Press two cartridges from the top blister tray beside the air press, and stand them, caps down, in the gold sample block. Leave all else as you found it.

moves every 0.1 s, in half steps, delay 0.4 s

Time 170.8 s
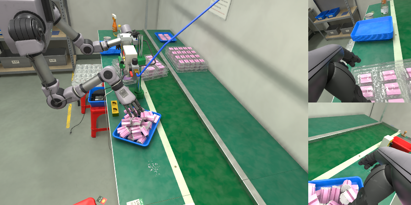C538 R484670457525594525565503424096t515488623i526605624m505606625r484606622l460602603e384664457 L453670648525596515573492432096t515512623i526395624m505394625r484394622l460398603e390646588

hold
Lm500502500
Lm500519499r501511501l500502501
Lm500544485r504542494l505524507
Lm500555462r505563467l511553495
Li500501500m500540456r503550447l512560467
Lr501522458l507538454
Lr500504480l501510466
Li500499500m500501494r500501493l499498485
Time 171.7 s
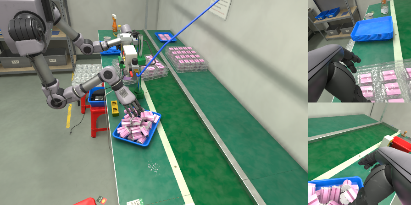C538 R484670457525594525565503424096t515488623i526605624m505606625r484606622l460602603e384664457 L453670648525596515573492432080t515512623i526395624m505439609r488438613l466426609e390646588

Lm500500495r500500495l500499494
R500494500 L500494500r500499496
R500480500e500482500 L500480500e500482500
R500462500e500464500 L500462500l500500499e500464500
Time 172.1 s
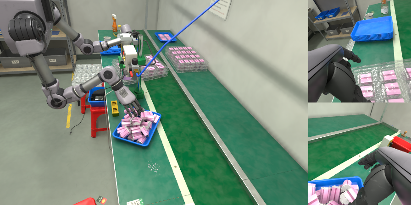C538 R484670457525594525565503424096t515488623i526605624m505606625r484606622l460602603e384664457 L453670648525596515573492432071t515512623i526396625m505457579r489461571l473463564e390646588

R500452500e500452500 L502450501e500452500
R500454500e500454500 L500454500e500454500
R500462500e497456501 L500462500e498456499
R500478500e497470501 L500478500e498472499
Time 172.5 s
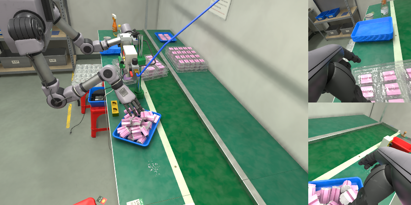C538 R484666457525593525565503424096t515488623i526605624m505606625r484606622l460602603e385660457 L453666648525596515573492432072t515512623i526395625m505456574r489460566l473463560e390643588

hold
L498502499
R500498500
hold
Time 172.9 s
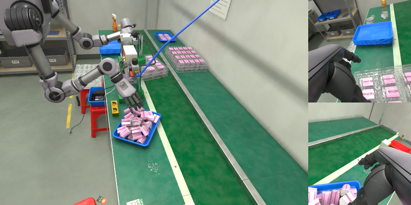C538 R484658457525594525565503424096t515488623i526605624m505606625r484606622l460602603e385653457 L453658648525596515573492432072t515512623i526395625m505456574r489460566l473462560e390636588

Lt500499500i500501500
R491502495497498501500 L493510503501508503500t500496501i500504501
R480508486495498501500 L487524506500522507500t500493501i499507501
R466516475492496502500 L475542511502536513500t500491501i499509501
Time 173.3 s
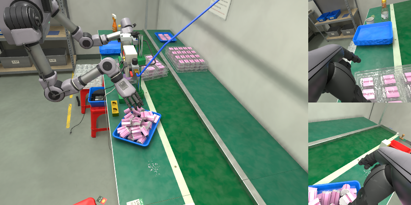C538 R484658457525594525565503424096t515488623i526605624m505606625r484606622l460602603e384652457 L453658648525596515573492432072t515512623i526395625m505456574r489460566l473462560e390635588

R456520469489494503500 L468552514504546516500t500490500i499510500
R449522465486492503500 L464554518508552519500t500490498i499510497
R441526462483492506500 L463550520509554520500t500489492i499510492
R438528460480492507500 L461544519511554521500t500489488i499510488
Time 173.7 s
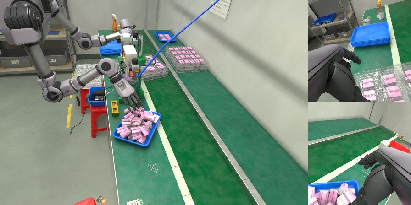C538 R481660455524594523567501425096t515488623i526605624m505606625r484606622l460602603e380652454 L450663650522597512563495422060t515505624i525403626m505456574r489460566l473462560e385638588

R439528459479492508500 L461542519513554522500t500490486i499509487
R440526457479492508500 L464536518514554520500t500494498i500504499
R440528457478492510500 L466532517515554521500t500501500i500499500
R440528457478492510500 L468524518517552522500t500499497i500501497
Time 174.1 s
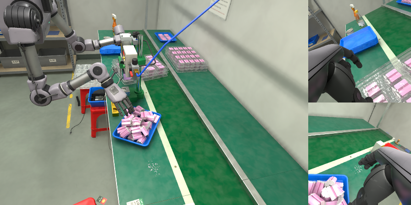C538 R469665447520597512571495430096t515488623i526605624m505606625r484606622l460602603e368652445 L442673653512599511530507405038t515490617i524418618m505456574r489460566l473462560e372645589

R441528458477490512500 L469522521519552523500t501494497i500507497m500500499r500500499l500500499
R442526456476490513500 L472518520520550521500t500501499i500499499m500500499r500499500l500500499
R441526455476490513500 L474516520520550521500t500500499i500500499m500500501r500500501l500500501
R441526455476492513500 L477512519523550521500t500494498i500506497m500500499r500500499l500500499
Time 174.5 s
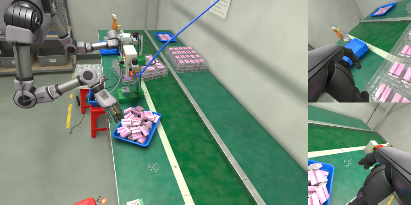C538 R458670438514599500575490434096t515488623i526605624m505606625r484606622l460602603e358650439 L436679657504598518495518402032t515486613i524421614m505456574r489460566l473462560e361648590

R441528455477492514500 L480508518524550519500t500501500i500499500m500500499r500500499l500499500
R442528456478490513500 L484504516524550519500t500499499i500500499m500500501r500500501l500500501
R441526455477490514500 L485502517525550520500t500503500i501496500m500500501r500500501l500500501
R441524455480490514500 L486500515526548518500t500501499i500499499m500500501
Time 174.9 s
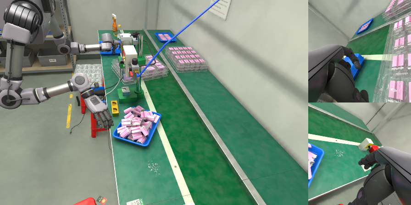C538 R445675429506599484580486442096t515488623i526605624m505606625r484606622l460602603e346645430 L430682661496595532457527414029t516484610i524424611m505457574r489460566l473463559e347650593

R443524459480490514500 L489498514527548516500
R449520460484490511500 L493498512528550515500
R455518466488492509500 L496496511528550515500
R466514475491492507500 L497496510527550514500
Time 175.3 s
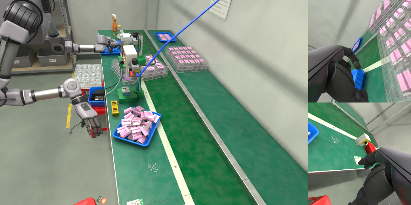C538 R431681418497594467586486451096t515488623i526605624m505606625r484606622l460602603e334635420 L426683666498586551423532444028t516483609i524424610m505457574r489460566l473462560e333648598

R475510483494494506500 L498494508528550512500
R485506491 L496496507528552512500
R493504496499500502500 L497496505526554511500
L495496504523554512500
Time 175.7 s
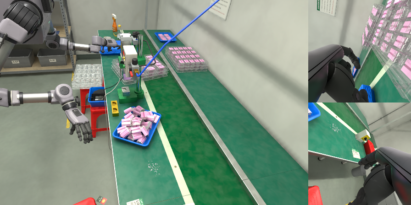C538 R423684411493591458589487457096t515488623i526605624m505606625r484606622l460602603e329629415 L426682668508576565408531476028t516483608i524424609m505457574r489460566l473462560e325646603

R502500501 L491496504522554511500
L486498501520556510500
L480502498516556512500
L471506499511556516500
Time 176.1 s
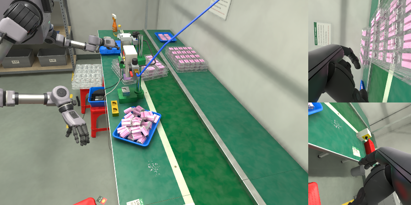C538 R420686409492590456591488459096t515488623i526605624m505606625r484606622l460602603e327625412 L426681669528564572404523517028t516483608i524424609m505457574r489460566l473462560e317640610

L462508501506556517500
L450510502500554519500
L441510505497550521500
L446508505495538520500
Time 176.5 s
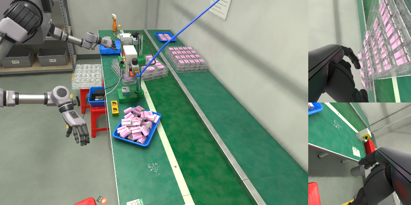C538 R420685409492590457590488459096t515488623i526605624m505606625r484606622l460602603e327625412 L423680669552557563420508559028t516483608i524424609m505457574r489460566l473462560e310628624

L456506507494526517500
L472504504495514513500
hold
L497500501499502502500
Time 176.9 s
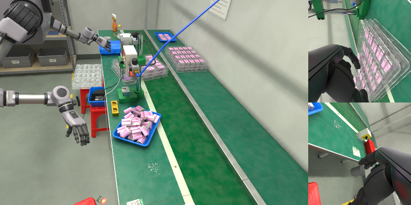C538 R420685409492590457590488459096t515488623i526605624m505606625r484606622l460602603e327625412 L412682668562565543444499583028t516483608i524424609m505457574r489460566l473462560e308616633

L500500500
hold
hold
B502503496
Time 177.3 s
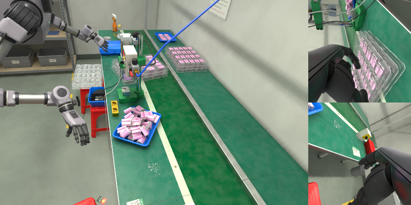C538 R420685409492590456590488459096t515488623i526605624m505606625r484606622l460602603e327625412 L409683669561570537450498586028t516483608i524424609m505457574r489460566l473462560e308614635

B508509486
B516518473
B525527460
B531534449
B538540438
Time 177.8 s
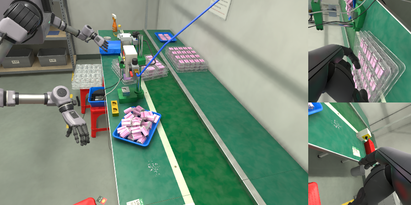C538 R419685409492590456590488458096t515488623i526605624m505606625r484606622l460602603e326625414 L410683669562570536451498587028t516483608i524424609m505457574r489460566l473462560e311614637

B543544431
B546548426
B548550422
B549550421
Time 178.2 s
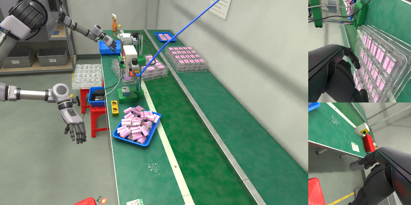C538 R414685414487590458584488448096t515488623i526605624m505606625r484606622l460602603e321625432 L436683673566570529461498592028t516483608i524424609m505457574r489460566l473462560e337614656

B549549422
B546547426
B543544431
B537539439
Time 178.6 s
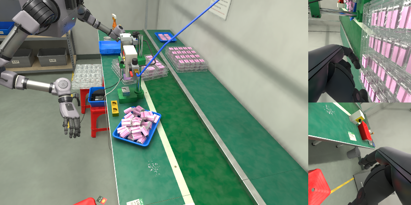C538 R407685424479590461573488433096t515488623i526605624m505606625r484606622l460602603e319625455 L476683674570570516479498598028t516483608i524424609m505457574r489460566l473462560e371614673

B529532451
R495498497499500502500 B522525462
B515517475
B507508488
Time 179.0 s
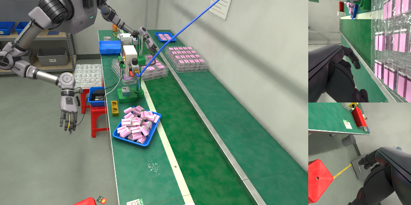C538 R401686437471590467556488418096t515488623i526605624m505606625r484606622l460602603e323625490 L527683664572570499503498600028t516483608i524424609m505457574r489460566l473462560e429614688

hold
hold
hold
hold
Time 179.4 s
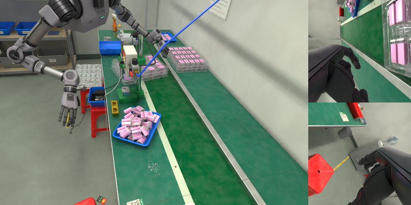C538 R399685443467590470547488413096t515488623i526605624m505606625r484606622l460602603e326625502 L547683657571570492513498599028t516483608i524424609m505457574r489460566l473462560e447614690

hold
hold
hold
L498506511504506500500
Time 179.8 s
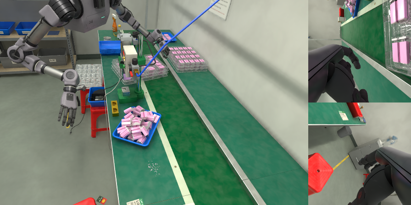C538 R398685443467590470547488413096t515488623i526605624m505606625r484606622l460602603e326625501 L546683656571570492513498599028t516483608i524424609m505457574r489460566l473462560e447614690

L498512520510512503500
L497514524510514503500
L499512521508510502500
L497508512506506501500
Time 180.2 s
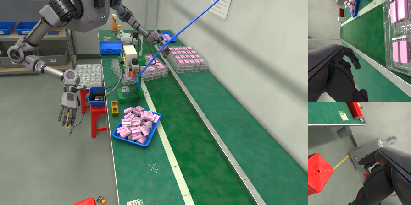C538 R398685443467590470547488413096t515488623i526605624m505606625r484606622l460602603e326625501 L547683656571570492513498599028t516483608i524424609m505457574r489460566l473462560e447614690

hold
hold
hold
B504497505
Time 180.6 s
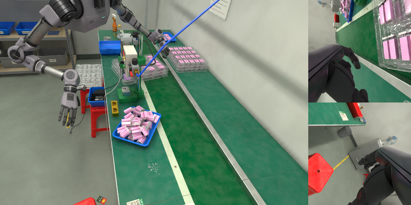C538 R398685443467590470547488413096t515488623i526605624m505606625r484606622l460602603e326625502 L546686660570571491521493598028t516483608i524424609m505457574r489460566l473462560e449614689

B514491518
B526484534
L506500494 B531482540
B526485533
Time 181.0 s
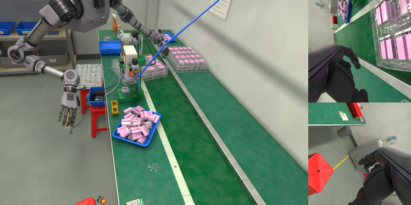C538 R398685443467590470547488413096t515488623i526605624m505606625r484606622l460602603e326625502 L546686661569572491522491597028t516483608i524424609m505457574r489460566l473462560e449614689

B513492516
hold
hold
hold
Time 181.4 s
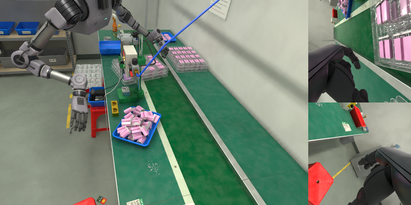C538 R417685433470589467555488417096t515488623i526605624m505606625r484606622l460602603e338625488 L545686664570572497513492599028t516483608i524424609m505457574r489460566l473462560e446614685

hold
hold
hold
L496504500494494510500
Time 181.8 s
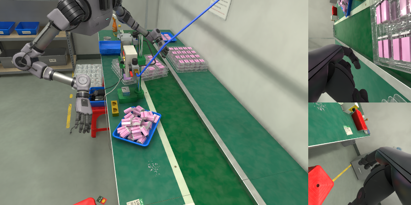C538 R420685432470590467556488418096t515488623i526605624m505606625r484606622l460602603e343625483 L544686665570572498511491599028t516483608i524424609m505457574r489460566l473462560e445614683

L493508500489488522500
L488512500484480535500
L486516501482474543500
L483518501482470550500
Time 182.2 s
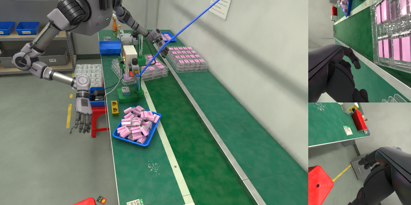C538 R420685432470590467556488418096t515488623i526605624m505606625r484606622l460602603e342625483 L544686665569572498511492599028t516483608i524424609m505457574r489460566l473462560e445614683

L482518503484470551500
L481518505485468549500
L478518506486466550500
L478518506489464549500
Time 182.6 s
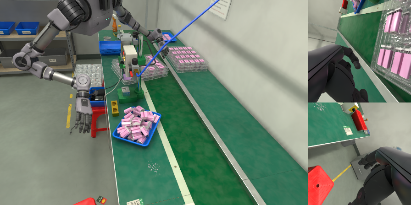C538 R420685432470590467556488418096t515488623i526605624m505606625r484606622l460602603e342625483 L541689665549587498496504600028t516483608i524424609m505457574r489460566l473462560e448615682

L479520504489464549500
L480524502492464549500
L481528500494468545500
L485536498495474536500
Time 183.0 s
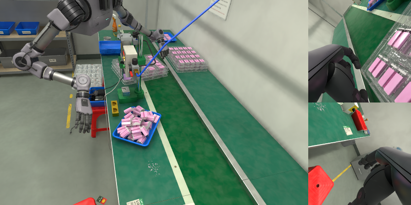C538 R420685432470589467556488418096t515488623i526605624m505606625r484606622l460602603e342625483 L534694666513599496468508594028t516483608i524424609m505457574r489460566l473462560e453618678

L489544496495480527500
L491544495498490515500
L497538498
L500522500
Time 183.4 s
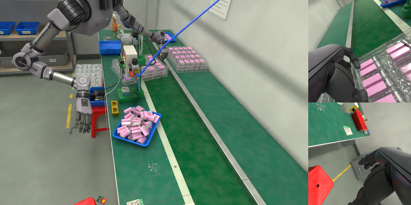C538 R420685432470589467556488418096t515488623i526605624m505606625r484606622l460602603e342625483 L530699666485598490447501585028t516483608i524424609m505457574r489460566l473462560e457621675

hold
L502500501
hold
hold
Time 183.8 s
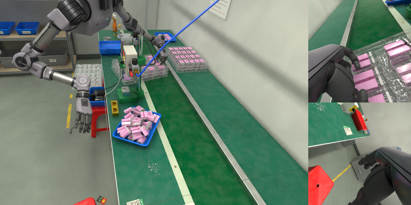C538 R420685432470589467556488418096t515488623i526605624m505606625r484606622l460602603e342625483 L528707665477596487442497581028t516483608i524424609m505457574r489460566l473462560e463625669

L500504500
L500506500
L501508498
L501508498
L500508500
